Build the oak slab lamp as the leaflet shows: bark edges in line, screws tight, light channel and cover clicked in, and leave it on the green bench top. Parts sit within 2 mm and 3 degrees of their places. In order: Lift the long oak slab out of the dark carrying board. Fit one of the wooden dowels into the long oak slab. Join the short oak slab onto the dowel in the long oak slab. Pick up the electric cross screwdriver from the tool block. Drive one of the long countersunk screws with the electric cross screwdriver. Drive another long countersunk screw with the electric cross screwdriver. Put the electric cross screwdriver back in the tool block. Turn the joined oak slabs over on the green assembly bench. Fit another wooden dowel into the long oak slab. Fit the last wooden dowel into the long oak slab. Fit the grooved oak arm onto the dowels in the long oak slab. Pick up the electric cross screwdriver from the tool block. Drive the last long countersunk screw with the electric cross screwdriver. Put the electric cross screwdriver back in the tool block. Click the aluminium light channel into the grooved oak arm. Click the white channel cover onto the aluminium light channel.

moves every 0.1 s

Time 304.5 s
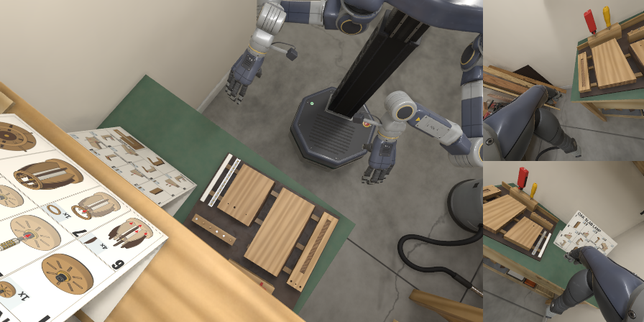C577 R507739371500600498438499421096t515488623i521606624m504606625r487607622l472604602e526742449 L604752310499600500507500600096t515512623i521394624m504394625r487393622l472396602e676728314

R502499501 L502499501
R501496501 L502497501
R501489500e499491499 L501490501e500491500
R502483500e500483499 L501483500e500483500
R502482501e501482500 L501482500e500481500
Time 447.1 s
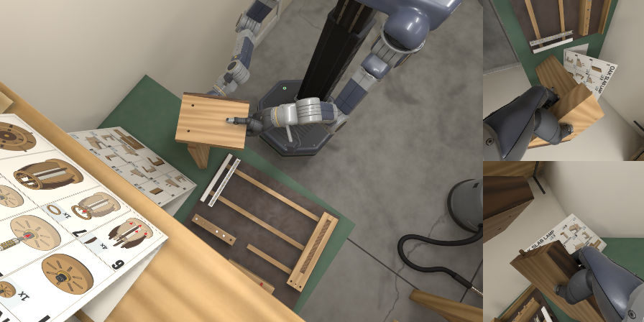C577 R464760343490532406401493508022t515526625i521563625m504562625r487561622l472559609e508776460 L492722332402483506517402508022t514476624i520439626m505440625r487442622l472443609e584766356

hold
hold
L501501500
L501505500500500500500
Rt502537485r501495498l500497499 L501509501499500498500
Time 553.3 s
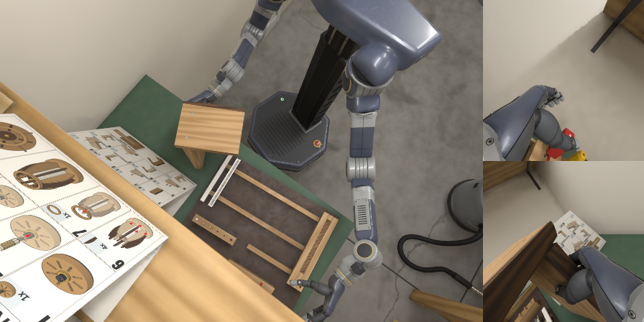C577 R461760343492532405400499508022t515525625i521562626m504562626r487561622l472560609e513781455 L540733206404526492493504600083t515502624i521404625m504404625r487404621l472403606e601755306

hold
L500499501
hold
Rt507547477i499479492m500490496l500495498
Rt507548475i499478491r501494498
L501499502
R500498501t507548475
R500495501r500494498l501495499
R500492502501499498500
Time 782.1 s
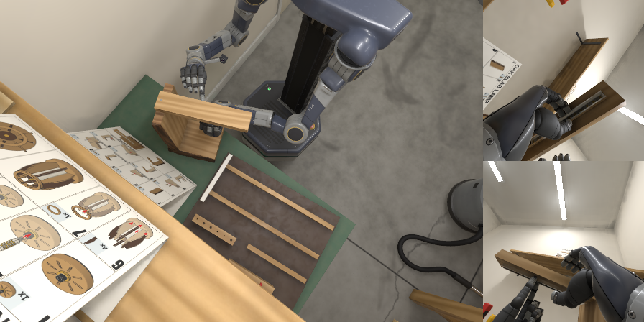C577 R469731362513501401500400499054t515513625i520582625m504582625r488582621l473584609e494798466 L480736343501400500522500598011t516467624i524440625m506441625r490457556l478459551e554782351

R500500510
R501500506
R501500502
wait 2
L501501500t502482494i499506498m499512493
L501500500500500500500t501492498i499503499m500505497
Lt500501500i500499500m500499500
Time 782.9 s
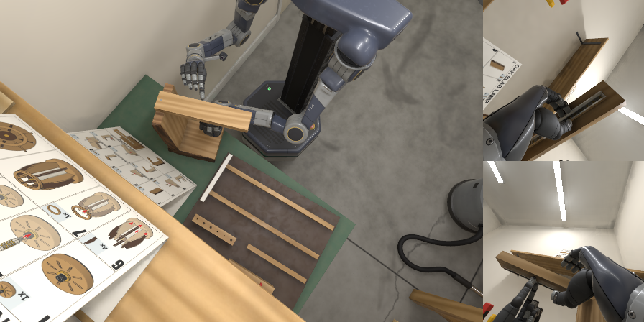C577 R468732364513501401500400499054t515513625i520582625m504582625r488582621l473584609e496799467 L480736343501400500522500598012t516468624i524440625m506441625r490457556l478459551e554782351

Lt500502500i500498500m500498500
L502499500t500503500i500497500m500497500
L502499500t500503500i500496500m500496500
L501502501t500503500i500496500m500495500r500502503l500501501
L501505501r500503504l501502505
L502509500t500501500r500502507l500501504
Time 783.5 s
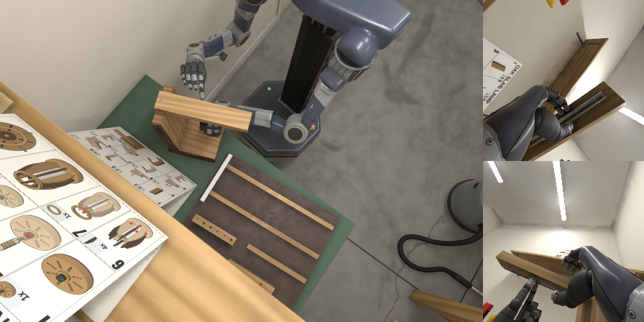C577 R468732364513501401500400499054t515513625i520582625m504582625r488582621l473584609e496799467 L480737343501400500522500598023t515473625i524435625m506435625r490459559l478460553e554782351

L502513500501501501500l500501503
L502515500503503501500r500500504l500500502
L503515500505505501500
L505513500508507500500t500499500r500500502l501500502
L506509499511510500500r500500502
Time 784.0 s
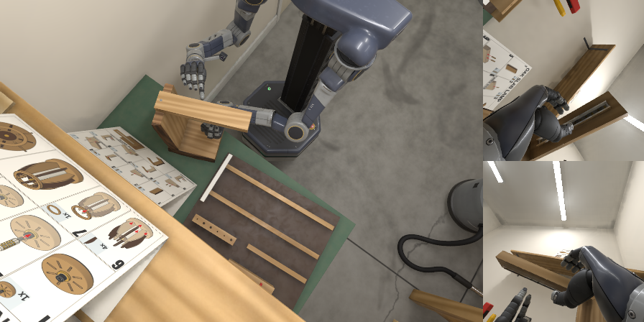C577 R468732364513501401500400499054t515513625i520582625m504582625r488582621l473584609e496799467 L481745342501400492529493595023t515473625i524434625m506434625r490460565l478460557e556785353

L507507498513511501500l501500502e514507501
L508507498514511501500
L508507497514511501500
L507507496515510501500l500500501
L507507495515509501500
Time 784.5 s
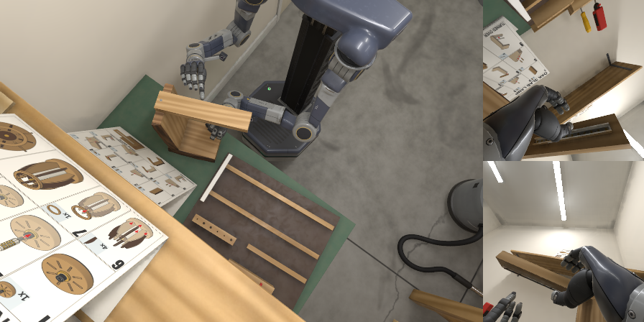C577 R468732364513501401500400499054t515513625i520582625m504582625r488582621l473584609e496799467 L484749340499406466548470582023t515472625i524434625m506434625r490460566l479461559e565789355

L508507495516509501500
L508507494516508502500
L508508493516507502500
L507508491517506503500
L507508490517505504500
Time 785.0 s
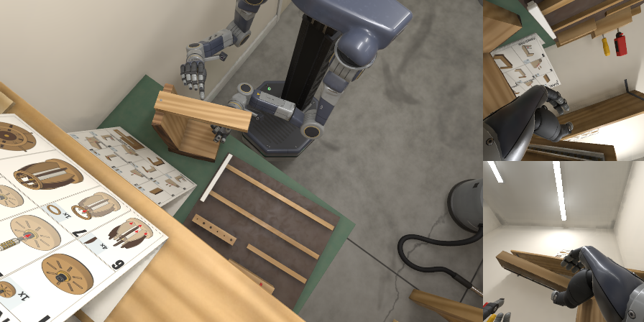C577 R468732364513501401500400499054t515513625i520582625m504582625r488582621l473584609e496799467 L487754335495421439560449562023t515472625i524434625m506434625r490460566l479461560e573794360

L507509490517504505500
L507509490517504505500
L507508489517504505500
L506508488517504506500
L506508488517503507500
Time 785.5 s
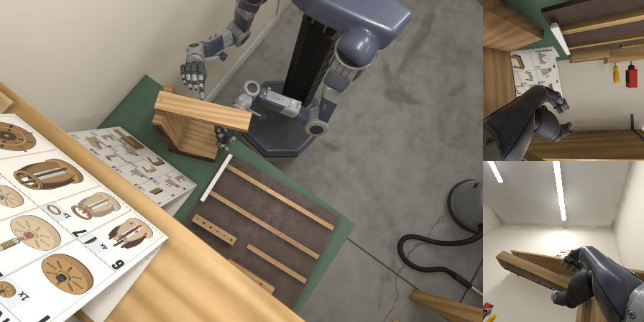C577 R468732364513501401500400499054t515513625i520582625m504582625r488582621l473584609e496799467 L490760328497443418570440539023t515472625i524434625m506434625r490460566l479461560e577796364

L506509488517502507500
L506509487517502507500
L505508487517503507500
L505508488516503507500
L504507489515503506500
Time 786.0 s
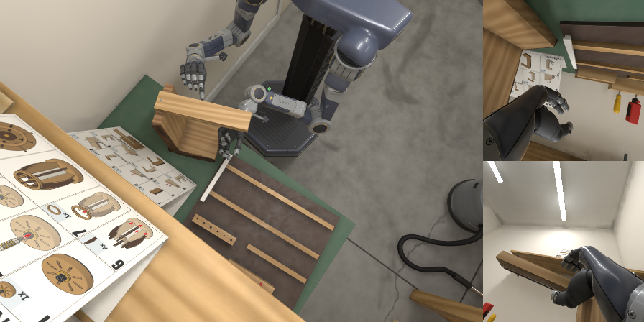C577 R468732364513501401500400499054t515513625i520582625m504582625r488582621l473584609e496799467 L493766320498472404579441516023t515472625i524434625m506434625r490460566l479461560e580797366

L503504493510502504500
hold
hold
hold
hold
L502504495507501503500
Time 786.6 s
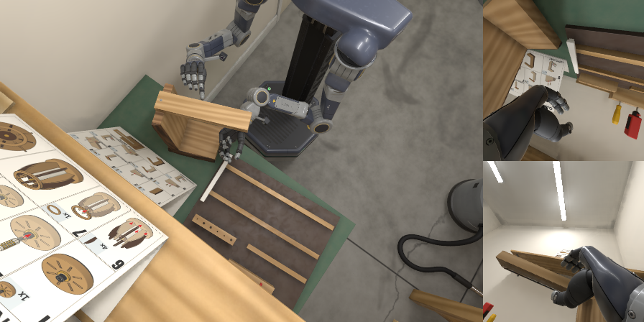C577 R468732364513501401500400499054t515513625i520582625m504582625r488582621l473584609e496799467 L493768318497481402582443508023t515472625i524434625m506434625r490460566l479461560e581797366

L504507489514502506500
L504507487517502507500
L503507488517503507500
L503508489517503507500
L503508489517504507500
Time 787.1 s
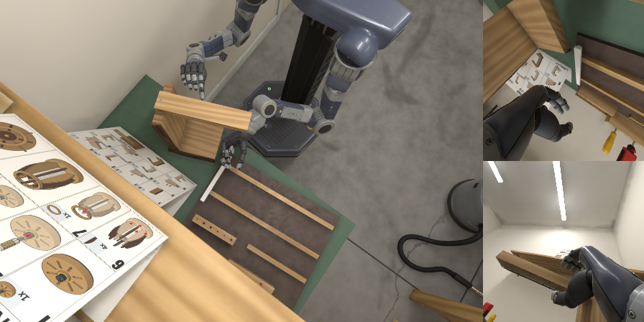C577 R468732364513501401500400499054t515513625i520582625m504582625r488582621l473584609e496799467 L495774311493512401588455488023t515472625i524434625m506434625r490460566l479461560e582797365

L502507489517504506500
L501507489517503505500
L501507490517503505500e501495486
L500507491517504505500
L499507492517504504500
